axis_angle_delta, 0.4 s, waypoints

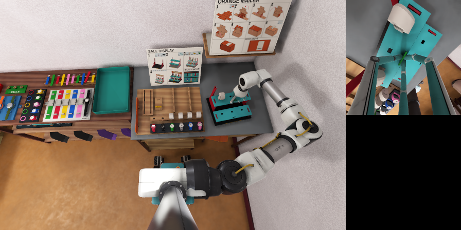R 528 -452 131, 4 -8 -100, -98 -17 -3, 0, tips 0 -9 199, 4 3 199, -5 3 199. Base. Camera 35 -12 1154, 36 0 -93, -2 -100 -1

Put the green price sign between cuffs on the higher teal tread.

position: 0.0 0.0 0.0; rotation: 0.05 0.97 0.23 0.7; gripper: 0.4; thumb: 0.0 -0.2 0.0; index: 0.1 0.0 0.0; middle: -0.2 0.1 0.0
base: 0.0 0.0 0.0
